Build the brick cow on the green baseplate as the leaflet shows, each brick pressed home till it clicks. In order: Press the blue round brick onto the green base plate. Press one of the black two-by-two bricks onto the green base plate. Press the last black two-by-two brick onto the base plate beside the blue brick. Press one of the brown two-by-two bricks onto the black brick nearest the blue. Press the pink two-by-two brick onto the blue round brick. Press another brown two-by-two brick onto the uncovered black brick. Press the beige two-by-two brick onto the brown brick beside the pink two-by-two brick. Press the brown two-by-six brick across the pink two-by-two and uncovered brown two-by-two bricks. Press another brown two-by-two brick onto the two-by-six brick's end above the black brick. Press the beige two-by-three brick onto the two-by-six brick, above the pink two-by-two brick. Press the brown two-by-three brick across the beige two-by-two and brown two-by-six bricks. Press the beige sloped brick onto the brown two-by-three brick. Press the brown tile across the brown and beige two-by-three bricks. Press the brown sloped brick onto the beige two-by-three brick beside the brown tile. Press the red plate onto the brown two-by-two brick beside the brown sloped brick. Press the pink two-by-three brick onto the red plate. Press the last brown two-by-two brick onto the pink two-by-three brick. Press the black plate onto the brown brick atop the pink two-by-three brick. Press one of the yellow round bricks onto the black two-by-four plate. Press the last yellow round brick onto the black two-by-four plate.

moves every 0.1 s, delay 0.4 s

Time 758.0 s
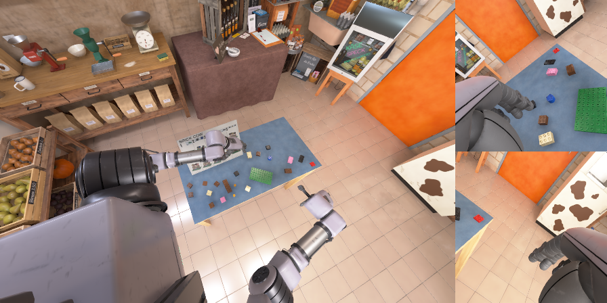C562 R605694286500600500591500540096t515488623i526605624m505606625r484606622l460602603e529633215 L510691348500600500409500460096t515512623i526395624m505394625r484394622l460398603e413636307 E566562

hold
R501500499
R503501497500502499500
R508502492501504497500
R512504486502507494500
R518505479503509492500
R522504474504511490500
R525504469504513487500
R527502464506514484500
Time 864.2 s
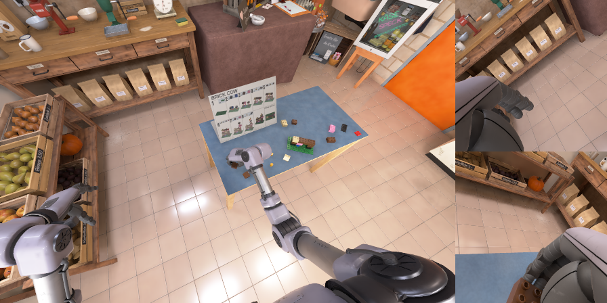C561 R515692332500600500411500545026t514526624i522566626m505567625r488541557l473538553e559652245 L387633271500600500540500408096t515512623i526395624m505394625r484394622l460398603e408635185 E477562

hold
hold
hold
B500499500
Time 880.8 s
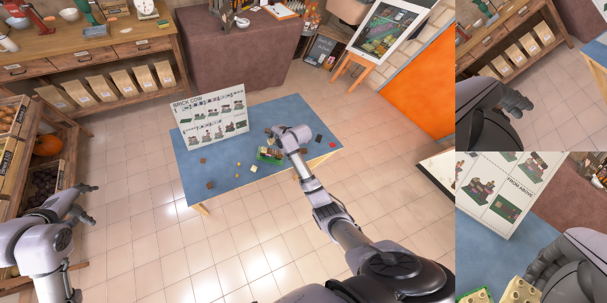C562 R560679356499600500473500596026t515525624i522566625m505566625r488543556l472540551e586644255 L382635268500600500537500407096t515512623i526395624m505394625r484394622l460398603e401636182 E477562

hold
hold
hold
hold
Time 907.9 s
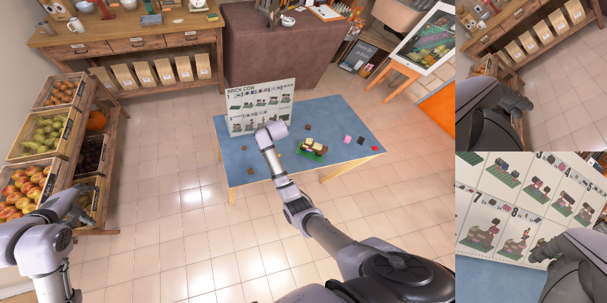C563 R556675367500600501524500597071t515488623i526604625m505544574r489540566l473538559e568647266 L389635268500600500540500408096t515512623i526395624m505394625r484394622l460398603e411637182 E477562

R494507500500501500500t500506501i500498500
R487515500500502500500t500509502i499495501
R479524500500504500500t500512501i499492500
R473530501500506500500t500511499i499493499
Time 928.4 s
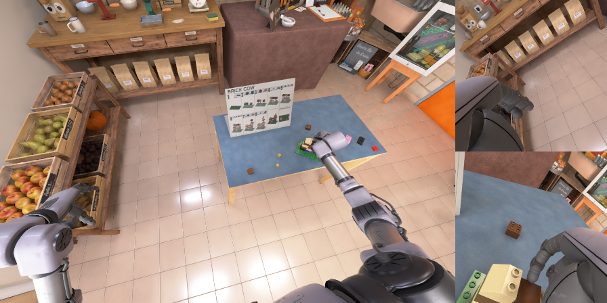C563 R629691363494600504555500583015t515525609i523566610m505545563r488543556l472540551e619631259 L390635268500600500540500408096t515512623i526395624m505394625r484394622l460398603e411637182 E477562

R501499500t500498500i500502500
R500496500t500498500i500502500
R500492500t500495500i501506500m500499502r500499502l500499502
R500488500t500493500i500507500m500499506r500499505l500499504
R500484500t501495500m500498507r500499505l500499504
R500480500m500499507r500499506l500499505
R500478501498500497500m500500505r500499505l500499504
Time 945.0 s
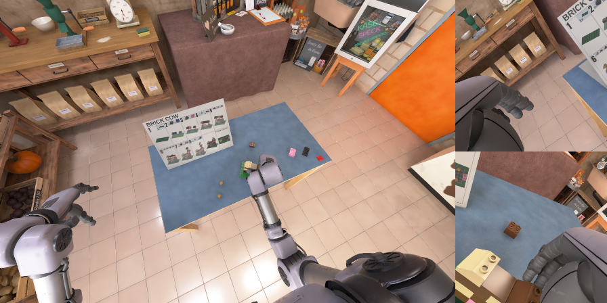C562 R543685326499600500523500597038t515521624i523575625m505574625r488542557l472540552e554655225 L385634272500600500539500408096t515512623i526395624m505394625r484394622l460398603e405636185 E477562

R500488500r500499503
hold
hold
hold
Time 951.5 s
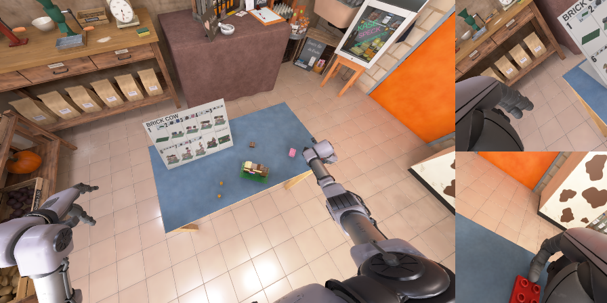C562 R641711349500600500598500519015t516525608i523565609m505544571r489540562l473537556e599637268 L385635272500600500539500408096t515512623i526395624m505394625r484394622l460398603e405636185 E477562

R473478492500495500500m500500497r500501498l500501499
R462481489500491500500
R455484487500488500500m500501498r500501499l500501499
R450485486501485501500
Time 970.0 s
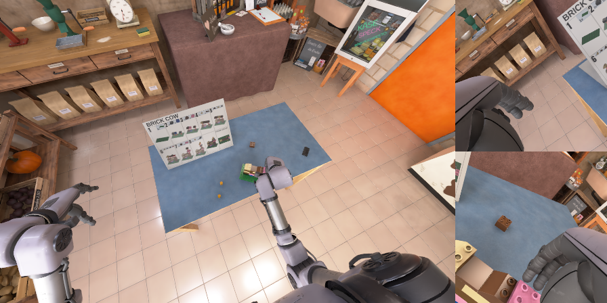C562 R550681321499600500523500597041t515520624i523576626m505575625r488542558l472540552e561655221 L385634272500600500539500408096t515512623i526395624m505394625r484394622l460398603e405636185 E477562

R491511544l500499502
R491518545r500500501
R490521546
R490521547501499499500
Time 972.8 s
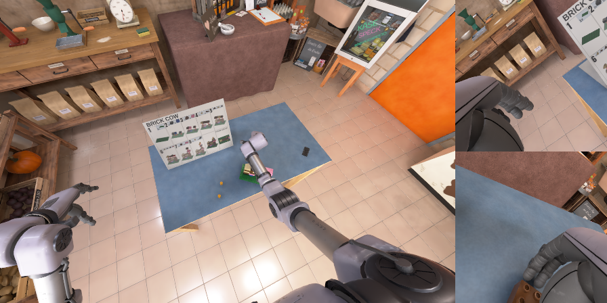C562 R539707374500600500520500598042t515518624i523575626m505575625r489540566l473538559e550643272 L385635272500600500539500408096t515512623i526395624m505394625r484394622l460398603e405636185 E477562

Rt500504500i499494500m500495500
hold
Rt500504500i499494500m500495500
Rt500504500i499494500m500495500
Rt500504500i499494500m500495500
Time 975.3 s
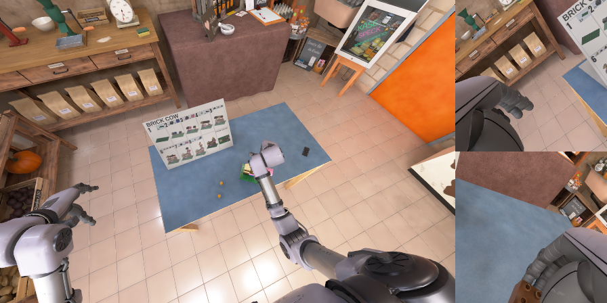C561 R547678337500600501525499597026t515525624i522565625m505566625r488542556l472540552e559655238 L385635271500600500539500408096t515512623i526395624m505394625r484394622l460398603e405636185 E477562

R502512489
R501510497
hold
hold
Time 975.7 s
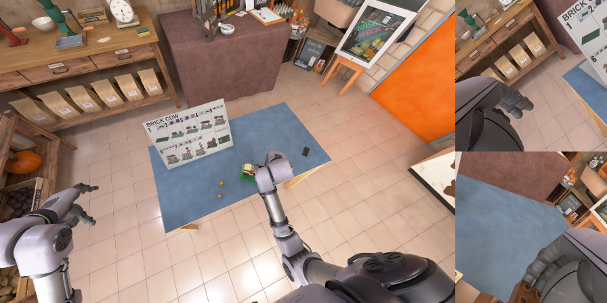C562 R550675322500600500526500596026t515525624i522565625m505566625r488543555l472540551e559655224 L385635271500600500539500408096t515512623i526395624m505394625r484394622l460398603e405636185 E477562

hold
R499502500501502501500
R499504499
R499505499501502501500
hold
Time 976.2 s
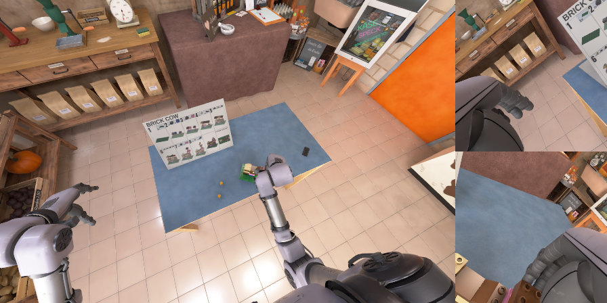C562 R550677322500600500526500596026t515525624i522565625m505566625r488543555l472540551e560655223 L385635272500600500539500408096t515512623i526395624m505394625r484394622l460398603e405636185 E477562

R499501500
R498501500
R500501499
R502501498
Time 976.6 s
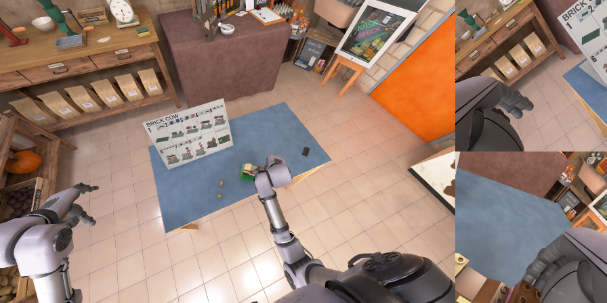C562 R550679322498600501529499596026t515525624i522565625m505566625r488543555l472541551e559655221 L385635272500600500539500408096t515512623i526395624m505394625r484394622l460398603e405636185 E477562

R502501500
R501501502
R499501502
R498502500
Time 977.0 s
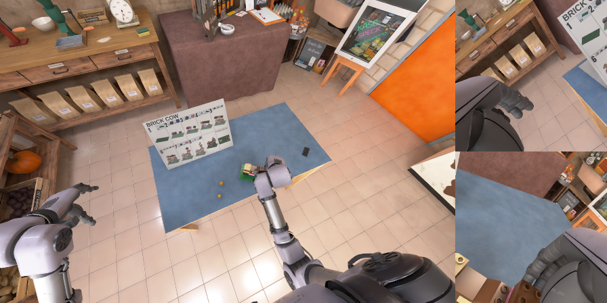C561 R550679321498600501529499596026t515525624i522565625m505566625r488543555l472541551e559655221 L385635272500600500539500408096t515512623i526395624m505394625r484394622l460398603e405636185 E477562

R499503499
R500505498t506533488i498480493
R500508498
R500510497
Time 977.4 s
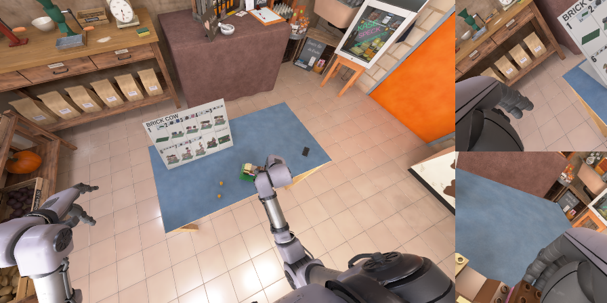C562 R550679322499600501529499596026t515525624i522565625m505566625r488543555l472540551e559655221 L385635272500600500539500408096t515512623i526395624m505394625r484394622l460398603e405636185 E477562

hold
hold
R499505498
R499503498
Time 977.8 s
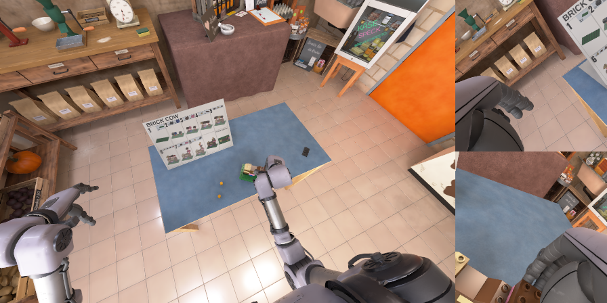C561 R550680322498600502529499596026t515525624i522565625m505565624r488543555l472540551e559655220 L385635272500600500539500408096t515512623i526395624m505394625r484394622l460398603e405636185 E477562

R500502498
hold
hold
hold
R499502499t502517496i499490497m500493498
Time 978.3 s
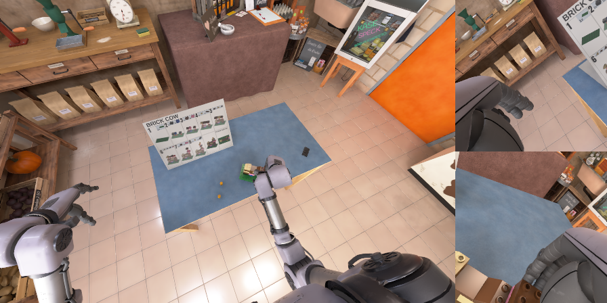C561 R550680321498600502529499596026t515525624i522565625m505565625r488543555l472540551e559655221 L385635272500600500539500408096t515512623i526395624m505394625r484394622l460398603e405636185 E477562

R499501500t499500500i500499500m500499500
Rt500499500i500501500m500501500
R500500500
R500499499t501500500i500501500m500501500
R500496500i500501500m500501500
R500492500t500496500i500505500m500505500
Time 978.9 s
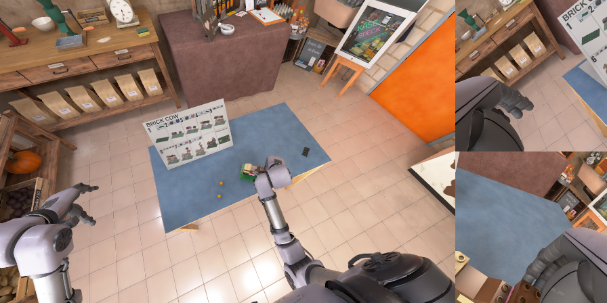C561 R550680322499600501529499596028t515523624i522566626m505566625r488543555l472541551e559655221 L385635272500600500539500408096t515512623i526395624m505394625r484394622l460398603e405636185 E477562

R500488500t500494500i501509500m500508500r500498504l500499504
R500483500t500495500i501507500m500506500r500497506
R500480500t500498500r500499506l500499504
R499479501499500499500t500501500m500501500r500499506l500499504
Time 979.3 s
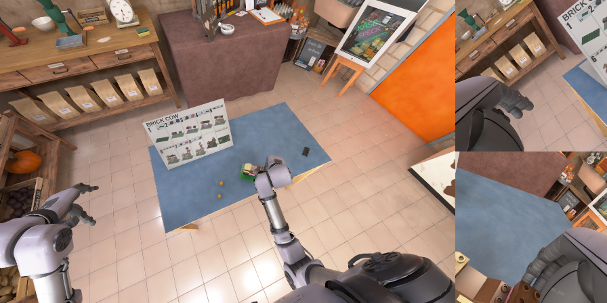C562 R550678321499600501529499596032t516521624i522568626m505569625r488543555l472540551e559655221 L385634272500600500539500408096t515512623i526395624m505394625r484394622l460398603e405636185 E477562

R499481501r500499505l500499504
R500488500499500499500l500499504
Rl500499502
Rr500500501l500499501
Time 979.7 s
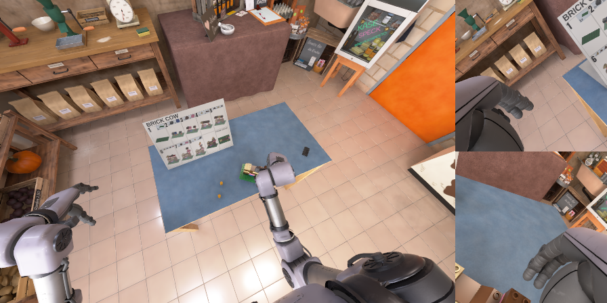C562 R550670321499600501529500596043t515517624i523575626m505575625r489541562l473539555e557655224 L385635272500600500539500408096t515512623i526395624m505394625r484394622l460398603e405636185 E477562

hold
hold
Rt499497501i500504501m500496498
Rt499488502i501514502m500483488
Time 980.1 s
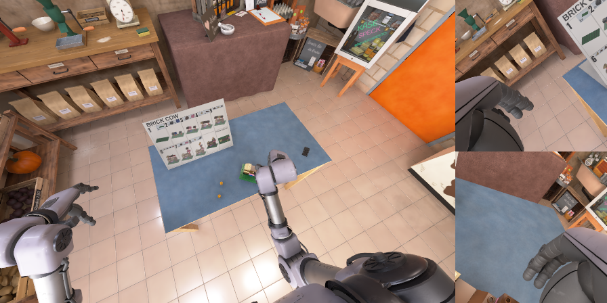C561 R550667321500600500529500596042t515518624i523575626m505575625r489540566l473538559e556655226 L385635272500600500539500408096t515512623i526395624m505394625r484394622l460398603e405636185 E477562

Rt500478500i502522500m500470468
Rt500475498i502522499m500474458
Rt501481497i502517497m500486466
Ri501509498
Rt500496499m500498493
Rm500500495
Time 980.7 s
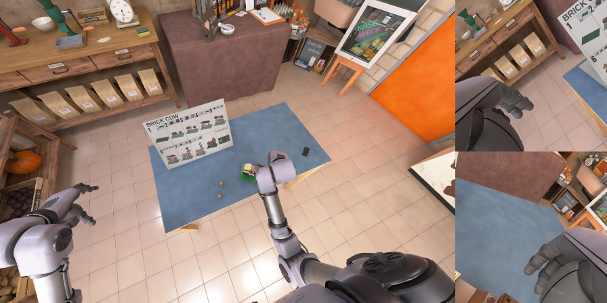C562 R550667321500600500529500596054t515503626i525592627m505551604r489540566l473538559e556655226 L385635272500600500539500408096t515512623i526395624m505394625r484394622l460398603e405636185 E477562

hold
B496492500
B489478500
B481464500
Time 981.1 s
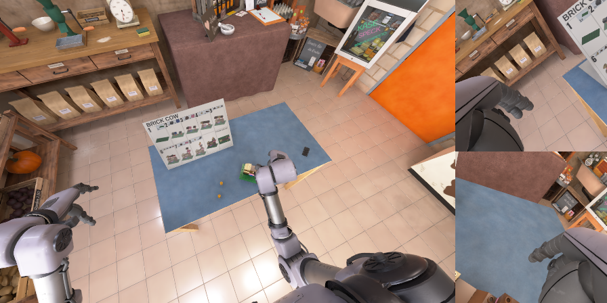C562 R550667321500600500529500596071t515488623i526605625m505543577r489540566l473538559e556655226 L385635272500600500539500408096t515512623i526395624m505394625r484394622l460398603e405636185 E477562

B477455499
B477454499
B479459500
B485472500
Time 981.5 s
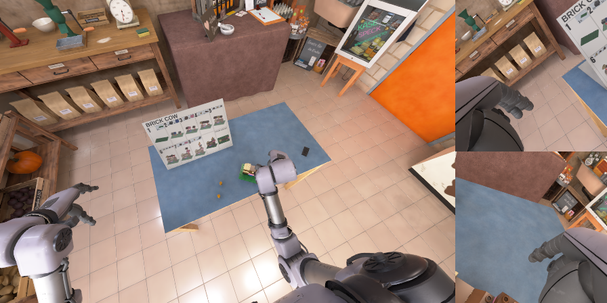C562 R552668320500600500529500596071t515488623i526605625m505543574r489540566l473538559e562656224 L388635270500600500539500408096t515512623i526395624m505394625r484394622l460398603e411637184 E477562

R498500500 B494488500
hold
hold
hold
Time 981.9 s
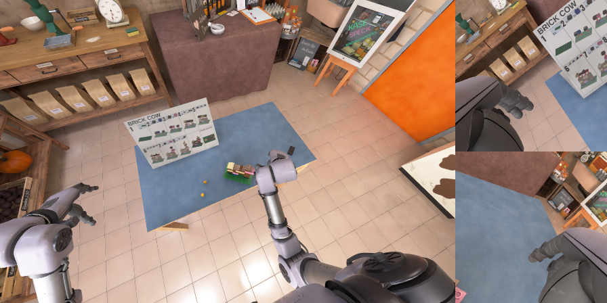C562 R556671318500600500528500596071t515488623i526605625m505543574r489540566l473538559e564658222 L392638265500600500540500408096t515512623i526395624m505394625r484394622l460398603e414640180 E477562

hold
hold
hold
hold
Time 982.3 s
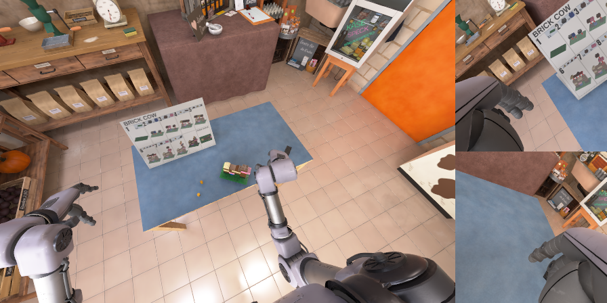C562 R550667320500600500529500596071t515488623i526605625m505543574r489540566l473538559e556654225 L385634269500600500539500408096t515512623i526395624m505394625r484394622l460398603e406636183 E477562

hold
R505504505500498500500t500503501i500497501
R511509511500494500500t500506501i499493501
R520516519500489500500t500510501i499490501
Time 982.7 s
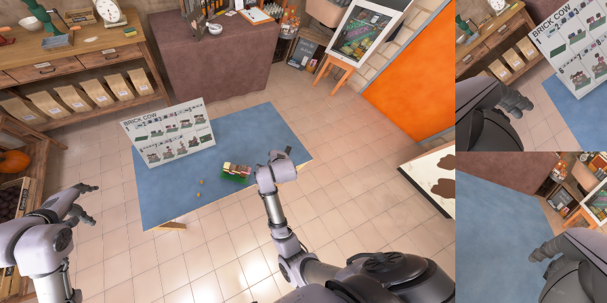C562 R550667320500600500529500596071t515488623i526605625m505543574r489540566l473538559e556654225 L386634269500600500539500408096t515512623i526395624m505394625r484394622l460398603e406636183 E477562

R526521525500484500500t500511501i499490500
R531524530500479500500t500511499i499490498
R532526531500474500500t500511493i499490493
R534528532500470501500t500511489i499490489
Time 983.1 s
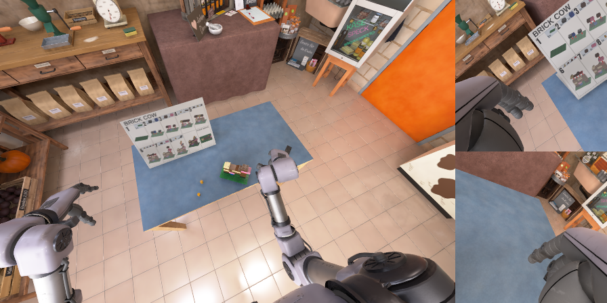C562 R553669323500600500523500597064t515492624i525599626m505543574r489540566l473538559e568654228 L386634269500600500539500408096t515512623i526395624m505394625r484394622l460398603e406636183 E477562

R534527533501469501500t500510485i499490486
R534527533501469501500t500510489i499491490
R534527534501468501500t500505500i500495499m500500499r500500499
R535528534501469501500t500500499i500501499m500501500r500499500
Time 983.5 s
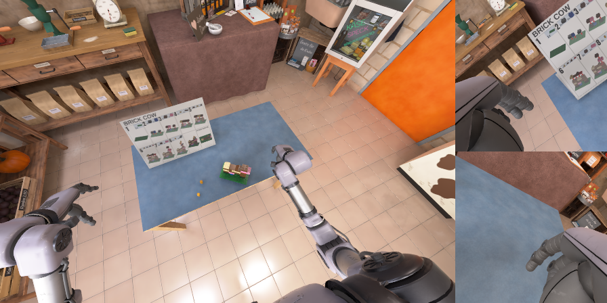C562 R565680335501600499490501600042t515507621i524585622m505543574r489540566l473538559e601645238 L386634269500600500539500408096t515512623i526395624m505394625r484394622l460398603e406636183 E477562

R535526534501473500500t500501499i500499499m500500501r500500501
R531524531501478500500m500500501r500500501
R526520527501482500500t500500499i500501500
R519516519500487500500t500509497i499491497m500500498r500500498l500500499
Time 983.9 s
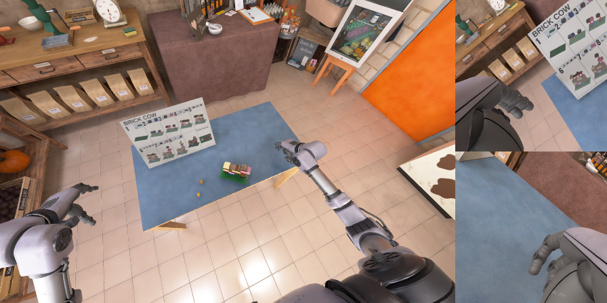C562 R580692349500600499448501585027t515517611i523575612m505543574r489540566l473538559e612634253 L386634269500600500539500408096t515512623i526395624m505394625r484394622l460398603e406636183 E477562

R513512513500492500500t500501500i500499500m500500499r500500499l500500501
R506507506
Rt500497501m500500501r500500501l500500501
Rt500498500
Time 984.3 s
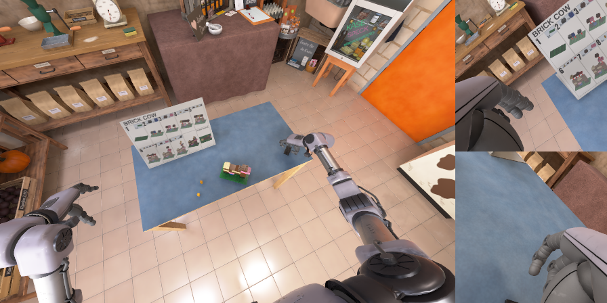C562 R592701361499600500425500566027t515518609i524576610m505544575r489540567l473538559e604630272 L386634269500600500539500408096t515512623i526395624m505394625r484394622l460398603e406636183 E477562

R501500499
R501501500
R501507501
R500513501
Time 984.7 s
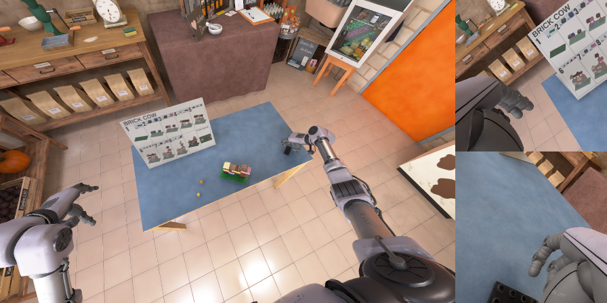C562 R594703363499600500422500562025t515519609i523574610m505544574r489540566l473538560e601629276 L386634269500600500539500408096t515512623i526395624m505394625r484394622l460398603e406636183 E477562

R500515501
R500514501
R500510500
R500506500
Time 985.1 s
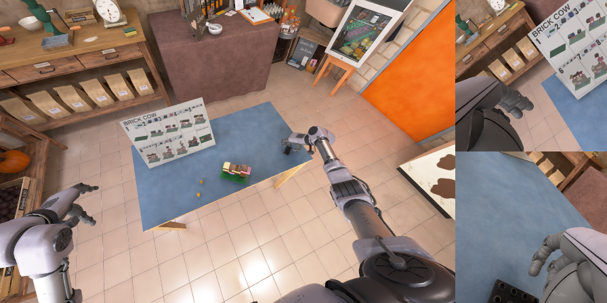C562 R595705363500600500422500562025t515519609i523574610m505544574r489540566l473538560e599629277 L386634269500600500539500408096t515512623i526395624m505394625r484394622l460398603e406636183 E477562

R500503500
hold
hold
hold
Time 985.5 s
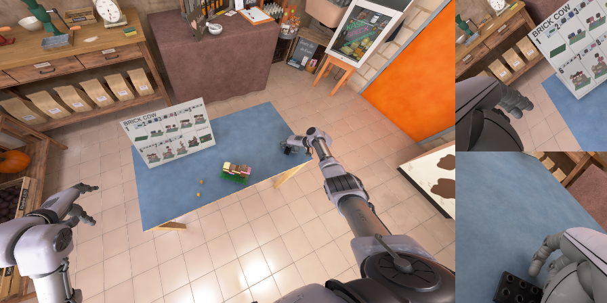C562 R594710364499600500422500562025t515519609i523574610m505544574r489540566l473538560e596627281 L386634269500600500539500408096t515512623i526395624m505394625r484394622l460398603e406636183 E477562

Rt500505500i500496500
Rt500506500i499495500
Ri499495500
Ri499495500
Ri499495500
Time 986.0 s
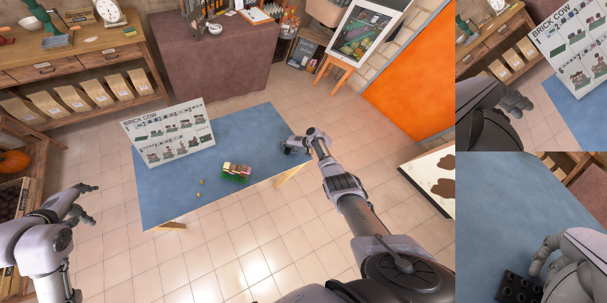C562 R595711364500600500422500562024t515519609i523573610m505544574r489540566l473538560e595627281 L386634269500600500539500408096t515512623i526395624m505394625r484394622l460398603e406636183 E477562

Rt500501500i499495500
Rt500498499i500499499
Rt501501499i500498498m500500498r500500498l500500498
Rt501502499i500497498m500500497r500500497
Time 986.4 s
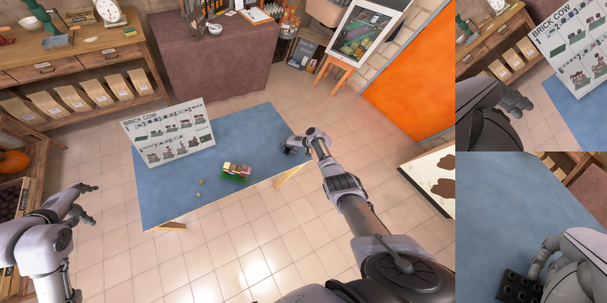C562 R594711364500600500422500562016t515524609i523566610m505544574r489540566l473538560e595627281 L386634269500600500539500408096t515512623i526395624m505394625r484394622l460398603e406636183 E477562

Rt501504499i500496498l500500497
R500499500t500503499i500495499m500500497r500500497
R500496500t500503499m500500497r500500497l500500498
R499491499m500500497l500500498
R497485498m500500497r500500497l500500498
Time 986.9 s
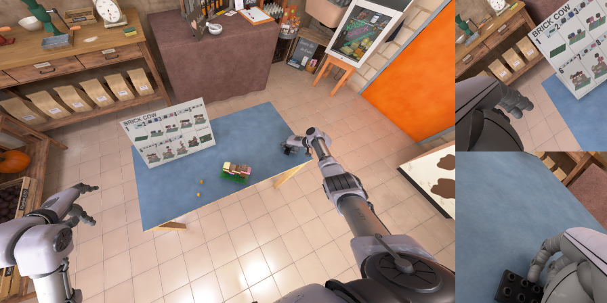C562 R595711364500600500422500562015t516524608i523565609m505544572r489540564l473538558e595627281 L386634269500600500539500408096t515512623i526395624m505394625r484394622l460398603e406636183 E477562

R491479495
R480473489500499500500m500500497r500501498l500501498
R469472482500497501500
R461475477499496501500
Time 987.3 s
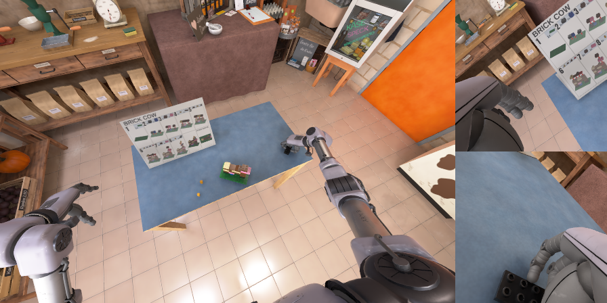C562 R594707363500600500422500562015t516525608i523565610m505544568r489540561l473538555e599629277 L386634269500600500539500408096t515512623i526395624m505394625r484394622l460398603e406636183 E477562

R457477476499496501500m500501498r500501499l500501499
R454477475499496501500
R455478475499495501500
R455479476499495501500
